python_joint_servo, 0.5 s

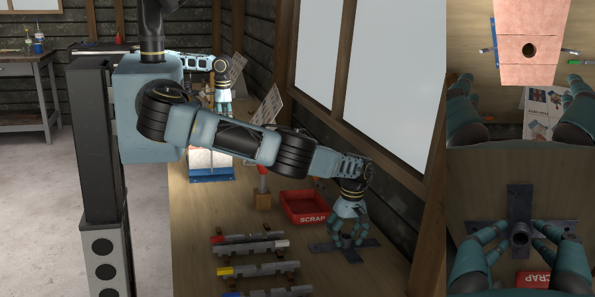R joints 76 20 -103 57 88 -67 -141, 564 -147 30, 0 0 -100, -100 -1 0, 40, tips 19 -28 131, 19 28 131, -19 28 131, -19 -27 131. L joints 87 112 -89 133 89 -87 -68, 292 419 209, 0 0 -100, -1 100 0, 112, tips 19 78 124, 19 -78 124, -19 -78 124, -19 78 124. Torso joints 752. Base. Camera 84 -1019 677, 14 92 -37, 99 -14 0
right.servo_j([1.318, 0.351, -1.796, 1.001, 1.530, -1.178, -2.464])
right.gripper.move(0.040)
right.move_thumb(0.019, -0.028, 0.131)
right.move_index(0.019, 0.028, 0.131)
right.move_middle(-0.019, 0.028, 0.131)
right.move_ring(-0.019, -0.027, 0.131)
left.servo_j([1.511, 1.946, -1.557, 2.320, 1.554, -1.524, -1.185])
left.gripper.move(0.112)
left.move_thumb(0.019, 0.078, 0.124)
left.move_index(0.019, -0.078, 0.124)
left.move_middle(-0.019, -0.078, 0.124)
left.move_ring(-0.019, 0.078, 0.124)
torso.move(0.752)
base.move(0.000, 0.000, 0.000)

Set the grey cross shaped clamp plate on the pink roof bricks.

right.servo_j([1.319, 0.351, -1.796, 1.003, 1.530, -1.178, -2.463])
right.gripper.move(0.031)
right.move_thumb(0.019, -0.024, 0.132)
right.move_index(0.019, 0.023, 0.131)
right.move_middle(-0.019, 0.023, 0.131)
right.move_ring(-0.019, -0.022, 0.131)
left.servo_j([1.512, 1.945, -1.551, 2.319, 1.560, -1.532, -1.186])
left.move_thumb(0.019, 0.078, 0.123)
left.move_index(0.019, -0.078, 0.123)
left.move_ring(-0.019, 0.078, 0.123)
